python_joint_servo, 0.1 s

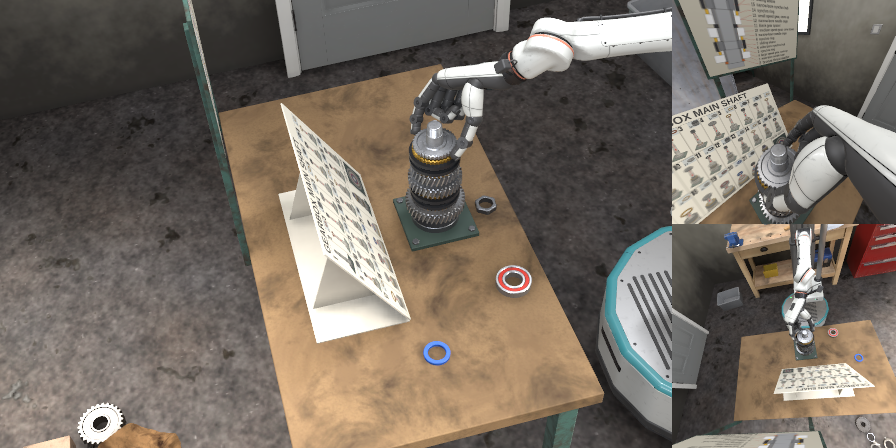R joints 3 8 80 -30 52 57, 771 -42 239, 47 33 -82, 57 -82 0, 56, tips 21 13 177, 21 119 178, 9 62 105, -14 58 94, -30 56 84. Torso joints 237. Camera 1065 1255 1510, -4 -66 -75, -98 15 -9
arm.servo_j([0.054, 0.145, 1.399, -0.517, 0.904, 0.993])
arm.gripper.move(0.056)
arm.move_thumb(0.021, 0.013, 0.177)
arm.move_index(0.021, 0.119, 0.178)
arm.move_middle(0.009, 0.062, 0.105)
arm.move_ring(-0.014, 0.058, 0.094)
arm.move_little(-0.030, 0.056, 0.084)
torso.move(0.237)

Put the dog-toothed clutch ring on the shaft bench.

arm.gripper.move(0.039)
arm.move_thumb(0.023, 0.042, 0.174)
arm.move_index(0.024, 0.090, 0.175)
arm.move_middle(0.009, 0.062, 0.100)
arm.move_ring(-0.014, 0.058, 0.090)
arm.move_little(-0.029, 0.056, 0.080)
